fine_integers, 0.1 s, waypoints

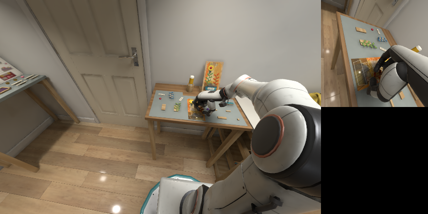R 552 -41 18, 1 0 -100, 69 72 0, 10, tips 25 43 154, 26 86 156, 9 63 92, -14 60 81, -31 59 74. Base. Camera 23 166 536, 72 9 -69, 12 -99 0
55219,-4147,1813,11747,29055,5,1023,2481,4328,15402,2552,8612,15639,906,6349,9152,-1411,6001,8120,-3109,5868,7408,0,0,0

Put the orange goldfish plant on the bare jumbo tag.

55447,-3979,475,11984,29614,323,0,2529,4636,15287,2571,8305,15493,907,6275,9190,-1440,5957,8135,-3067,5864,7403,39,-19,4
